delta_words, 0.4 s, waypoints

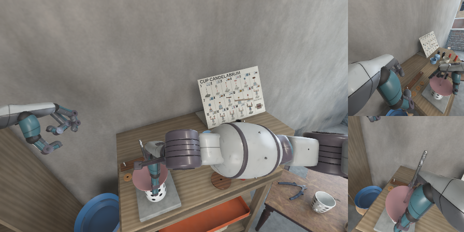R -129 481 330, -30 95 -8, -31 -1 95, 86, tips 21 -14 152, 22 129 153, 9 56 79. L -351 306 341, 41 91 -8, -20 1 -98, 29, tips 24 -24 133, 24 -92 135, 9 -54 93. Camera 652, -6 59 80, 100 10 0

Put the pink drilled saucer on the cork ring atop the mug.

R right 1 open 1t501499500i500501500m500500500 L right 0 open 1t500500500i500500500m500500500
